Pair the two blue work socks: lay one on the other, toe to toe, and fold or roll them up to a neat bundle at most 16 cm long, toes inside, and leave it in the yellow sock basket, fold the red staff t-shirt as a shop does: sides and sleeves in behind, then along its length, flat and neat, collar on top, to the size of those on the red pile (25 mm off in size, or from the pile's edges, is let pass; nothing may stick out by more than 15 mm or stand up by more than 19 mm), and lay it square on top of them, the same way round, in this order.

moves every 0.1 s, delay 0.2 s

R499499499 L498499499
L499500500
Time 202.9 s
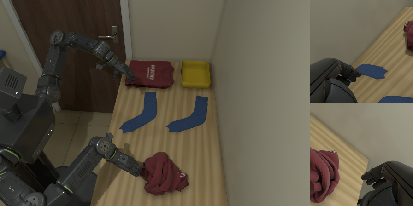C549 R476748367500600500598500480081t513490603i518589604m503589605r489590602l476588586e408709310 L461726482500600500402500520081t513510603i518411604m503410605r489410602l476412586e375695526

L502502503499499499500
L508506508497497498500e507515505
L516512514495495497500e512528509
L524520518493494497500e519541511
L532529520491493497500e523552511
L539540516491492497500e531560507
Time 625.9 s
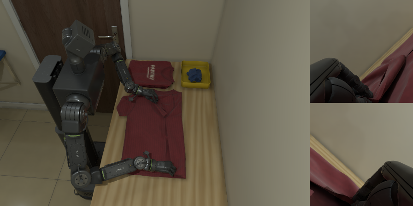C549 R529810394557582497582443496000t512531605i516542605m504541606r490538602l476540592e416776370 L504809516558580486422560520000t512469605i520461605m502457607r490462602l477460592e429754587

hold
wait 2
R498498500
R496497500t502515494i501493497m499498498r499503501l499504501 L499498500t502485495i497505498m501504498r499496501l498497500
R495497500t501501498i502507501m499509500r499510501l498513502 Lt501499498i498493501m501492499r499487502l497488501
R494497500t501488499i502517501m499519499r498522500l499522501 L499497500t501513499i499481501m501485499r499479502l498477501
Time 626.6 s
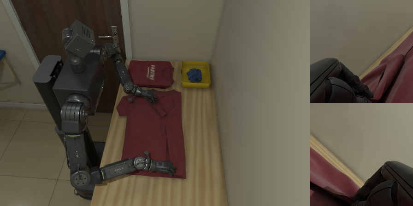C549 R529810394557582497582443496000t512531605i516542605m504541606r490538602l476540592e415776369 L503809516558580486423560520000t512469605i520461605m502457607r490462602l477460592e429755587

R493497500t501484500i501519501r499521499l501523499 L499497500t501516499i500478500m501483499r500482500l501478500
R493496500t500484500i500517499m500515499r501514499l502514498 L500496500t500516500i499480498m500485499r501490499l502486499
R494497500t500492500i500508499r502507500 Lt500508500i499490499m500492500r501493498
R495497501m500504500 L499497500m500497500l501498499
R496498501
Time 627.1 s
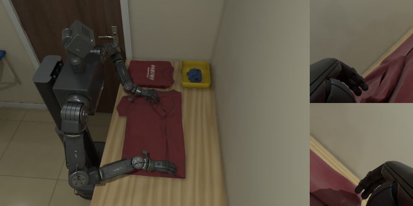C549 R527808394557582497582443496033t513516605i518562606m503561605r489561602l476565592e413775369 L503808516558580486423560520033t512484604i518438605m503438605r489441603l476436592e429754588

L499499500
Rt500501500 Lr500499500
hold
hold
hold
R497496500500500501500 L497494501500499502500
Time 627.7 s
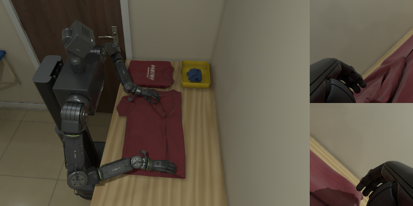C549 R526808395557582497582443496035t513516605i518563605m503564605r490563602l476565592e412775368 L504808516558580486423560520036t513485604i518436605m503436605r489436602l477434592e429754588

R494492501500500503500 L495489502501499504500
R490488502500499505500 L493484503501499506500
R488486504500499507500 L492482504502499507500
R486485505501499508500 L493481505502498509500
R484485506501499510500 L495482505503498510500
R482485508501499512500 L496482505503498511500
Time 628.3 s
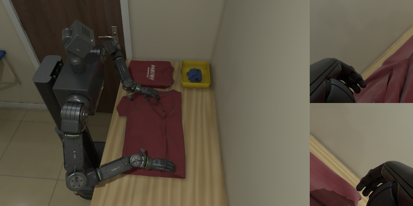C549 R522804395552585498585448497035t513516605i518563605m503564605r490563602l476565592e413770362 L501803517553584488418554519036t513485604i518436605m503436605r489436602l477434592e430748591

R480485509500499513500 L496483505503498512500
R479485510500499514500 L496484506503498513500
R479486511501499515500 L497485506502498513500
R480487510501499514500 L497486505502498512500
R483490509501499512500 L498488504502498510500
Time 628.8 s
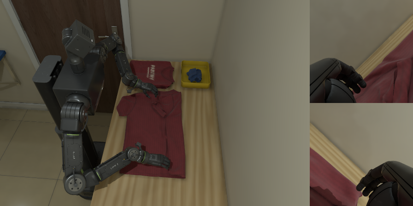C549 R514798399537593499593463497035t513516605i518563605m503564605r490564602l476565592e415762355 L499796520538592493409538518036t513485604i518436605m503437605r489436602l477434592e433740594

R489493505 L498492502
hold
hold
hold
hold
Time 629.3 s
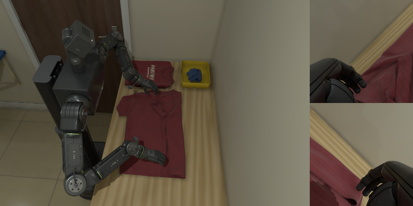C549 R509795402525597500597475498035t513516605i518563605m503564605r490564602l476565592e417758353 L499793521528596495405528517036t513485604i518436605m503437605r489436602l477434592e434737594

B496499500
B486498500
R497499500 L497499500500500500500 B472495500
B459493500
B449491500
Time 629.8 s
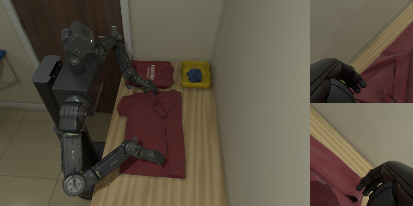C549 R504796401524597500597476498035t513516605i518563605m503564605r490564602l476565592e411758352 L494793521527596495405527517036t513485604i518436605m503437605r489436602l477434592e428737594

R496498499500500500500 B444491500
B443490499
R502501500 B446491499
R502501500 B454492500
B466494500
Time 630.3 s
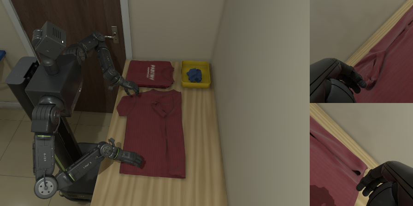C549 R472795398524597500597476498035t513516605i518563605m503564605r490564602l476565592e381758349 L463793517527596495406528517036t513485604i518436605m503437605r489436602l477434592e399737590

B480497500
hold
hold
hold
hold
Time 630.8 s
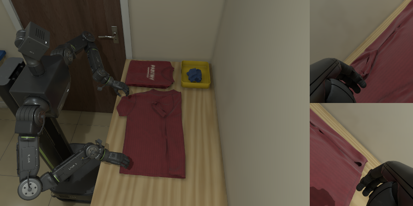C549 R464796397524597500597476498035t513516605i518563605m503564605r490564602l476565592e372759349 L454793517527596495405528517036t513485604i518436605m503437605r489436602l477434592e389737590

hold
L504499500500500501500t500501500i500498500m500498500r500498500l500498500
L514500501501500504500t500507500i500493500m500493500r500492500l500493500
L523501502501499506500t500513500i500487500m500487500r500487500l500490500
L526501502502499507500t500516500i500485500m500485500r500485500l500489498
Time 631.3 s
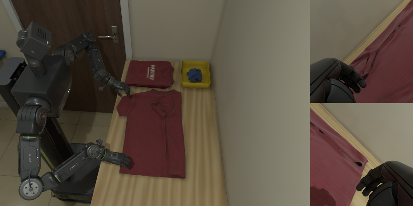C549 R463795397524597500597476498035t513516605i518563605m503564605r490564602l476565592e372758349 L456793517525597496405525517044t513489604i518432605m503432606r489432602l477430592e390738589

L529501502502499508500t500511500
L531501502502500508500l500494498
L533501502501500509500l500497499
L535501502501499509500l500498499
L535502501501499508500
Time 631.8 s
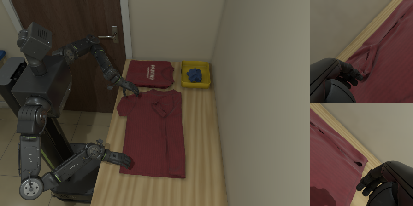C549 R463795397524597500597476498035t513516605i518563605m503564605r490564602l476565592e372758349 L467794518514599498402514517070t512502604i518419605m503419606r489419602l477419589e397743586

L536502500502499508500
L537503500502499508500
L539504500502499508500
L541505500501499508500
L543507499501499508500
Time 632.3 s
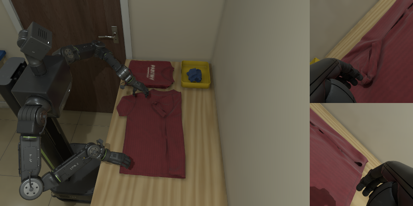C549 R463795397524597500597476498035t513516605i518563605m503564605r490564602l476565592e372758349 L485796518499600500401499515070t512502604i518419605m503419606r489419602l477421590e408748578

L542508499501499508500
L539510499502499507500
L532510499502500506500e526501475
L523511499
L512512500
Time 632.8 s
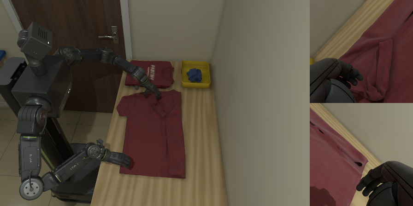C549 R463795397524597500597476498035t513516605i518563605m503564605r490564602l476565592e372758349 L500800518488599502402488515070t512502604i518419605m503419606r489419602l477421590e422751566

L503514500500499500500
L498515500
L496516500
L495515500
L494512499
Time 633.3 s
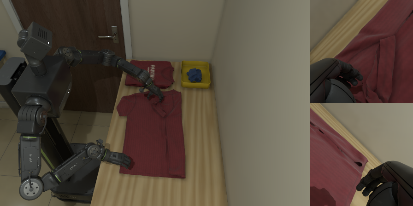C549 R463795397524597500597476498035t513516605i518563605m503564605r490564602l476565592e372758348 L503806518486599502402486514070t512502604i518419605m503419606r489419602l477421590e423753563

L493508499
L491505499
L488503499
L486502499
L484501498
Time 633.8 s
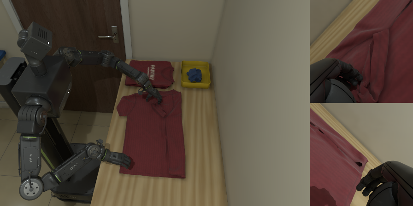C549 R463795397524597500597476498035t513516605i518563605m503564605r490564602l476565592e372758348 L500809517487599502402487514070t512502604i518419605m503419606r489419602l477421590e421754564

L483501498
L482501498
L483500498
L485500498
L487500499
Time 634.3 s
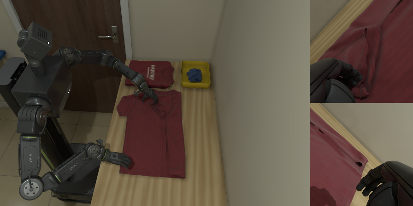C549 R463795397524597500597476498035t513516605i518563605m503564605r490564602l476565592e372758348 L493810516487599502402487514070t512502604i518419605m503419605r489419602l477421590e418755567

hold
hold
L498500500
hold
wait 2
Rt500502500i500499500r500498500l501498500 L495489500500501499500t500494500i500506500m500505500r500506500l500506501
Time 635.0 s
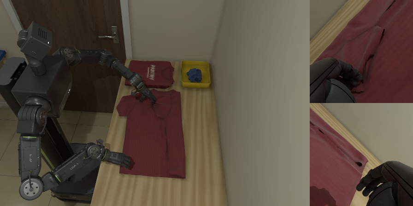C549 R463795397524597500597476498035t513516605i518563605m503564605r490564602l476565592e372758349 L490810516487599502402487514070t512502604i518419605m503419605r489419602l477421590e416755568

Rt500507499i500496500m500499500 L491478501500501498500t500489500i500511500m500511500r500512500l500512501
Rt500502500i500499500m501500500 L487471501500501496500t500488500i500512500m500512500r500512500l499512501
Rt500506499i500496499m500498500 L484472502499501495500t500489500i500512500m500512500r500512500l499508499
R498500500t500497500i500501500 L480481502499502495500t500494500i500503500r500505500l499499499
R498501501500500501500i500501500 L475491503499502495500t500496500i500502500m500501500r500505500l500501500
R497502501500500502500 L470497503499503495500t500501500i500502500m500502500r500502500
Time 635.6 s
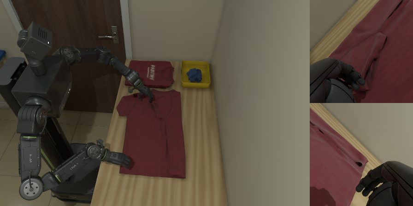C549 R463795397524597500597476498028t513521604i518560605m503562605r490562602l477563592e372758348 L485801517492600501402492516041t513488605i518434605m503434606r489434602l477435592e412751574

R496503501500500503500 L464501503499503495500t500496500i500505500m500504500r500503500e476489520
R495504501500500503500 L459502504499503495500t500497500i500502500m500502500e474486521
R494506502500501504500 L455502504498503494500t501490498i500504499m500503499e472484520
R493507502500501504500 L454503504498503494500t500499500i500501500m500501500e471482520
R493508502500501505500 L453503504498503494500t500495499i500504499m500503499
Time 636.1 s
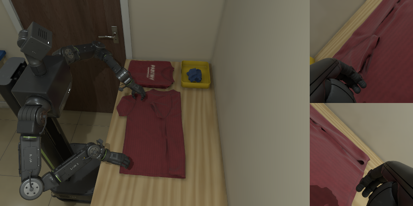C549 R462797397521598500598479498032t513517604i518562605m503562605r490562602l477563592e372759349 L472801518500600501402500519035t513484605i518437605m503437606r489437602l477436592e402746582

R493509502500500505500 L454504504498502495500t499502500i500500501m500501500
R493510502500500505500 L456504504499502495500t500501500
R494510502500500504500 L461505503499502496500
R494511501500501503500 L466505503499502496500
R495511501500501503500 L474505502
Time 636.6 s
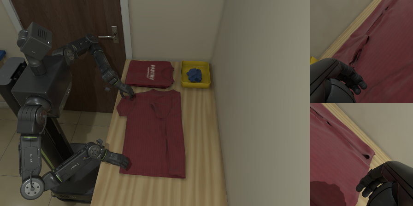C549 R459801398514599499599486497032t513517604i518562605m503561605r490562602l477563592e372760349 L454802519509600498403509522030t513482604i518439606m503439605r489438602l477436592e390738589

R496511501 L480506502499501498500
R498513501 L487509501
R499515500 L493512500500501500500
R499517500 L496516500
R499518500 L498519500
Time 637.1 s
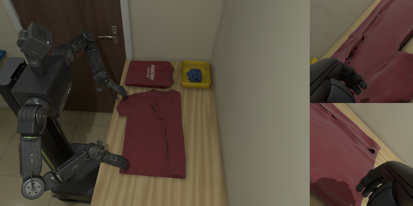C549 R458806398511599499599489496032t513517604i518562605m503561605r490562602l477563592e371762351 L445805520512599497404513524031t513482604i518439606m503439605r489438602l477436592e387736590

R499517500 L498520500
R499515500 L498518500
R499510500
L498506500
hold
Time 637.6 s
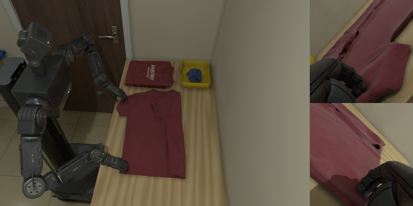C549 R458814399511599499599489496032t513517604i518562605m503561605r490562602l477563592e370764353 L444813520512599497404512524031t513482604i518439606m503439605r489438602l477436592e386741589

hold
Rt500500501
hold
Rt500504500i500495500m500495500r500494500l500495500 L500500500t500497500i500507499m500505500r500505500l500504500
R501501499t500505500 L502500499
R503501499t500505500i500495500r500494500 L504500499t500496500i500507499r500505500l500504500
R504501499t500505500i500495500m500495500r500494500l500495500 L505499498i500505500m500505500r500505500l500505500
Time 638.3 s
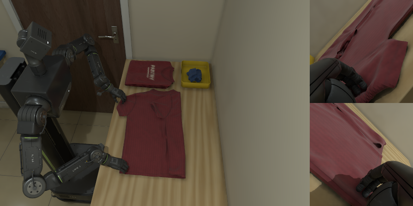C549 R458814399511599499599489496029t513518605i518559605m503559605r490559603l477561592e370764353 L444814520512599497404512524027t513481604i518442606m503441605r489440602l477438592e386741589

R504500499t500505500i500495500r500494500l500495500 L505499498t500497500i500504500m500505500r500505500l500505500
R504500499t500505500i500495500m500495500r500494500l500495500 L505499498i500504500m500504500r500505500l500505500
Rt500505500i500495500m500495500r500494500l500495500 Lt500497500i500504500m500505500r500505500l500506500
R502500500t500505500i500495500m500495500r500494500l500495500 Lt500497500i500504500m500504500r500505500l500506500
Rt500506500i500495500m500495500r500494499l500495500 L500500500t500497500i500504500m500504500r500505500l500506500
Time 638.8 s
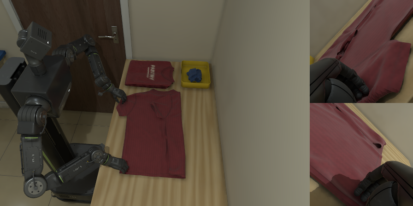C549 R459814398511599499599489496014t513525605i518551605m503551605r490549603l477553592e371765353 L446814519512599497404512524015t513477604i518450605m503449605r489448602l476446592e387742588

Rt500506500i500495500m500495500r500494499l500495500 Lt500496500i500505500m500505500r500505500l501506500
Rt500506500i500494500m500495500r500494500l500495500 Li500505500r500505500l501506500
Rt500507500i500494500m500495500l500495500 Lt500496500i500505500m500505500r500505500l500506500
Rt500507500i500494499m500495500r500497500l500495500 Lt499496500i500505499m500505500r500505500l500506500
Rt500508499i500494498m500494500l500495500 Lt499496500i500506498m500505500r500506500
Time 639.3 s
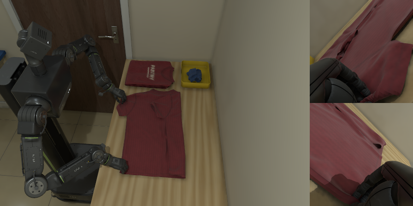C549 R460814398511599499599489496002t513531605i518545606m503545605r490541602l477546592e372765354 L446814519512599497404512524005t513473604i518455606m503454605r489455602l477455592e387742588

Rt500509498m500498499 Lt500495500m500506499
Rt501515495i499491497m501496498 Lt500494500
Rt502523491i498487495m501495496 Lt500493499m500504499
Rt503527488i497485493m501493496 Lt501492498
Lt502484494i499507497m501506497
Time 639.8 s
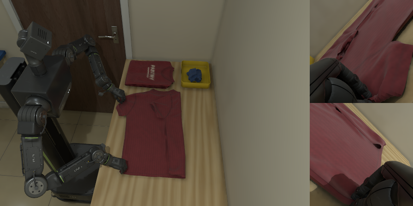C549 R460814398511599499599489496000t513533606i519543606m503543606r490539602l477540592e372765354 L446813519512599497404513524000t512471605i518458605m503459606r489461603l477460592e387742588

R499500500 Lt503477490i498512495m501508496
Rt502525489 Lt503476490
hold
L499499500
R500497499500500501500 L500495500
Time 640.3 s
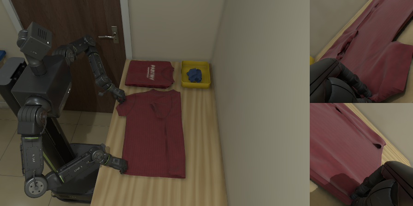C549 R460814398511599499599489496000t513535605i520543606m503543606r490539602l477540592e372765354 L446813519512599497404512525000t512469605i519458605m502460605r489462602l477460592e387742588

R500494499 L501490500500499501500t503476490
R501491499501500502500 L502484500500499502500i498513494m502507497
R501489498501500503500 L503480499501499502500
R501487498500500503500 L503477499501500502500
R501486498500500503500 L505476500501500503500
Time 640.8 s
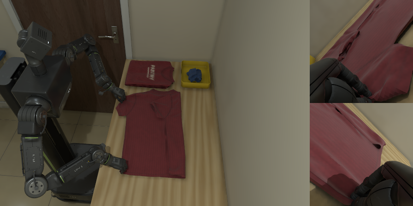C549 R460812398509600500600491496000t513535605i520543606m503543606r490539602l477540592e373764353 L447810519511599497403511524000t511468605i516457606m502460606r489462602l477460592e388740589

R504486499500500504500 L508474500501499503500
R506486500500500505500 L512473499501499504500
R509484500500500505500 L517471499501499504500
R511484499500500505500 L520471499501499504500
R511485499500500504500 L521472499501499503500
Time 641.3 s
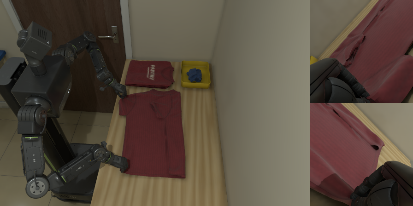C549 R462806398503600500600497496000t513535605i520543606m503543606r490539602l477540592e377762352 L450800519506600499403506523000t510468605i514457605m501459607r489462602l477460592e391737589

R509487499500500504500 L518476499500500503500
R505491500 L511484499t505477490
L505492499
hold
hold
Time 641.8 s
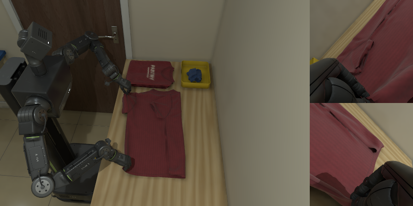C549 R466801397498600500600502496000t513535605i520543606m503543606r490539602l477540592e383762353 L458790519501600499403501522000t510468605i514457605m501460607r489462602l477460592e395736589

hold
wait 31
R503498500501500501500 L506496500501499501500
R507496500 L513492500
R511493499500500503500e515496501 L520487499501499502500
R513492499500500503500e519493500 L525485499501499503500
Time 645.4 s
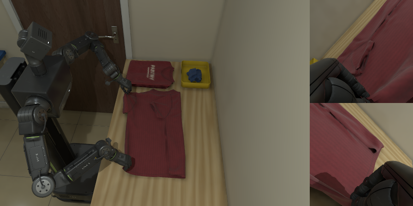C549 R466801397497600500600503496000t513535605i520543606m503543606r490539602l477540592e384762353 L459789519501600500402501522000t510468605i514457605m501460607r489462602l477460592e396737588

R515491499500500504500e522489499 L528484499e522506490
R515492499500500504500e523488500 L530484499501499503500
R516492499500500504500e522489501 L530486498501500503500
R516494499500500504500e521491503 L530489498500500503500
R516496499500500504500e520493504 L529494498500499503500
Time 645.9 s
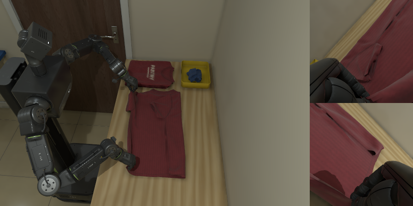C549 R472798397492600500600508496000t513535605i520543606m503543606r490539602l477540592e392758353 L471783519497600501402497520000t510468605i514457605m501460607r489462602l477460592e405740583

R515498499500500504500e519494505 L529498499501499503500
R515500499501500504500e518494506 L529501498501499503500e522505484
R515502499501500503500e517495506 L529503498501499502500e523501485
R516502499500500503500e517495507 L529505499501499502500e522500485
R515503499500500503500e518495507 L529506499501499502500
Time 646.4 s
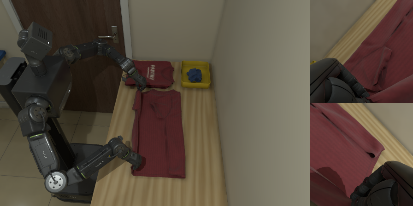C549 R479797397485599501599515496000t513535605i520543606m503543606r490539602l477540592e400755355 L483782518491600502402491520000t510468605i514457605m501460607r489462602l477460592e414742577

R514503500500500504500e517494507 L528507499501499503500
R514504500500500504500e517494508 L527508499
R514506499500500504500e517495509 L526511499501499502500
R513507499500500504500e516495509 L526514499501499502500
R513509499500500503500e516494508 L525518499501499503500
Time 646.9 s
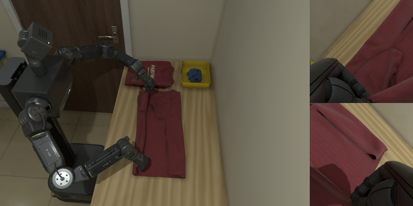C549 R486799397480598501598520496000t513535605i520543606m503543606r490539602l477540592e407753358 L496785518487599503403486518000t510468605i514457605m501460607r489462602l477460592e423744570

R513510500500500503500 L524521499501499503500
R511512500500500504500 L521523499500499503500
R509512500500500504500 L519524499500499502500
R508511500500500503500 L515523499500499502500
R506510500500500502500 L512522499501499502500
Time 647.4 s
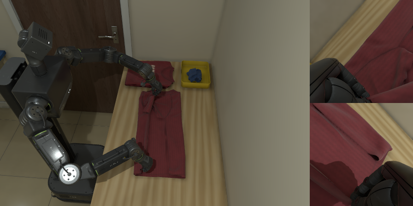C549 R491803397473596501596527496000t513535605i520543606m503543606r490539602l477540592e413752362 L506794517481598503403481517000t510468605i514457605m501460607r489462602l477460592e429747561

R505510500500500502500 L510520499
R504511499500500503500 L508519500501499501500
R503510500 L506518500501500501500
R502508500500500502500 L505515500500500501500
L503510500500500501500
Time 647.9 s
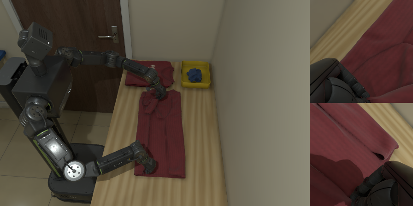C549 R494808396469595501595531497000t513535605i520543606m503543606r490539602l477540592e416753366 L512803517478597504404478516000t510468605i514457605m501460607r489462602l477460592e432750555

R500502500
hold
hold
R499499500
hold
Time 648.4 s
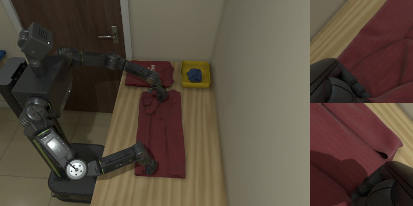C549 R495810396468595501595532497000t513536605i520543606m503543606r490539602l477540592e417753367 L513806517477597504404477516000t510468605i514457605m501460607r489462602l477460592e433750553

R501499500 L500500500
R504500499 L502500500
R507501499500500501500 L504501499
R510502498 L506502499
R511502498500500501500 L506503499
R511502498500500501500 L506502499
R508501499 L504502500
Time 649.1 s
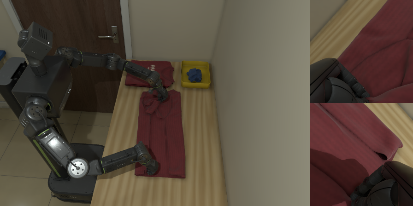C549 R498811396467594501594533497000t513536605i520543606m503543606r490539602l477540592e420753370 L515807517477597504404477516000t510468605i514457605m501460607r489462602l477460592e435750550

L502500500501500500500
hold
hold
hold
hold
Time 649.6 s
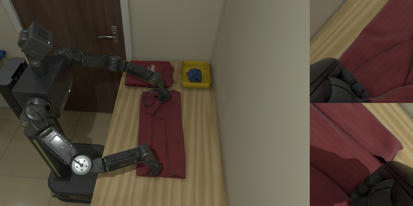C549 R500811396466594501594534497000t513536605i520543606m503543606r490539602l477540592e422753373 L516808517477597504404476516000t510468605i514457605m501460607r489462602l477460592e436750549

R501499500500500499500 L500499500t505478490
R503498500500500497500t501514494i497493497m500499498r499506501l498505501 L502499499499500499500t504486494i503506497m502501497r499494501l499495501
R504497500500500496500t500495499i499508500m500511500r499518502l498516501 L505499499499500498500t503503499i502493500m501488499r499485501l498485501
R505497499500500495500t500481500i499517501m500515500r499525501l499523500 L506498499t503515500i502481500m500479500r500478500l499480500
R505496499500500494500t501478500i499519500m500518500r500517500l501519499 L506498500500500497500t502519501i501481500m501483500r501480500l501481499
R505496499500500493500i499514499r501508498l502510499 L506497500500500497500i501485500m501487500r501489499
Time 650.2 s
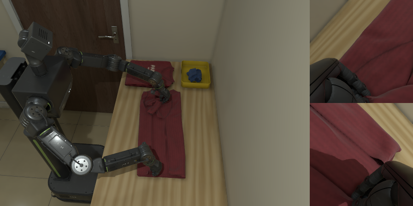C549 R502811395470595501595530497007t512531605i519550606m503552605r489554604l474554593e421753372 L518808517478597504404478516008t512470604i517451605m502449606r488449603l475447593e436750547

R504495500499500493500t500493500r501503499l502504499 L504497500499500496500t500507500i500494500m501495499r501495499l501494499
R503494500499500493500t500499500i500501499m500502500 L503496499499500495500t500502500
R502491500499500492500 L500493501499500494500
R500487499500500491500l500501500 L497488502499500493500
R499482499500500490500 L494481504498500491500
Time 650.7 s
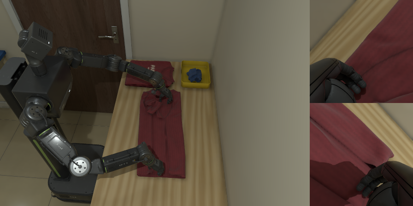C549 R505809395479598500598521497036t513515605i518563605m503564605r490563603l477565592e420753370 L520807516484599503403483516036t513485605i517436606m503437605r490437602l476435592e436750548

R498478499500500489500 L492477504498500489500
R498477499500500489500 L491476505498500489500
R498479499500500491500 L492479504498500491500
R498486499500500494500 L495485503499500494500
hold
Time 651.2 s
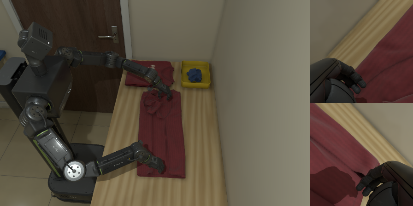C549 R505801395494600500600506497035t513516605i518563605m503564605r490563603l477565592e415753364 L518798518498600501401498516036t513485605i517436606m503437605r490437602l476435592e430750558

hold
R500499500
hold
hold
L489497501499501498500e494498509
